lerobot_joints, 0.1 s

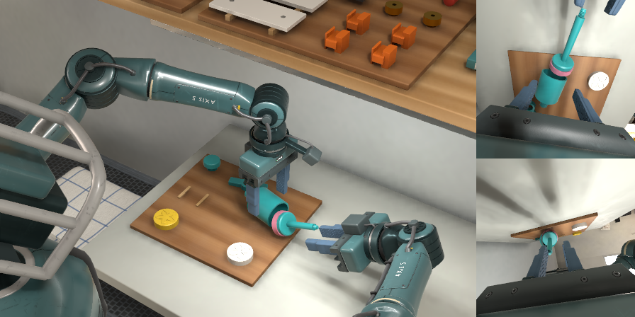R joints 99 28 -114 61 -9 70 85, 556 -56 73, -19 86 -48, -97 -23 -1, 31. L joints 116 13 -119 68 -58 80 -33, 550 83 75, 0 0 -100, -98 -19 0, 70. Torso joints 293. Base. Camera -102 -718 1007, 46 63 -63, 80 -60 -1
{"right_j1.pos": 99.1, "right_j2.pos": 28.2, "right_j3.pos": -114.2, "right_j4.pos": 60.7, "right_j5.pos": -8.8, "right_j6.pos": 69.8, "right_j7.pos": 84.9, "right_grip.pos": 29, "left_j1.pos": 116.0, "left_j2.pos": 13.1, "left_j3.pos": -119.3, "left_j4.pos": 68.2, "left_j5.pos": -57.8, "left_j6.pos": 80.4, "left_j7.pos": -33.5, "left_grip.pos": 64, "t1.pos": 293.2, "forward.pos": 0.0, "left.pos": 0.0, "turn_left.pos": 0.0}

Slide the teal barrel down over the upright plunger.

{"right_j1.pos": 99.1, "right_j2.pos": 28.0, "right_j3.pos": -114.2, "right_j4.pos": 60.6, "right_j5.pos": -8.8, "right_j6.pos": 69.8, "right_j7.pos": 84.9, "right_grip.pos": 29, "left_j1.pos": 118.2, "left_j2.pos": 15.8, "left_j3.pos": -119.6, "left_j4.pos": 64.8, "left_j5.pos": -56.6, "left_j6.pos": 84.5, "left_j7.pos": -31.2, "left_grip.pos": 40, "t1.pos": 293.2, "forward.pos": 0.0, "left.pos": 0.1, "turn_left.pos": 0.0}
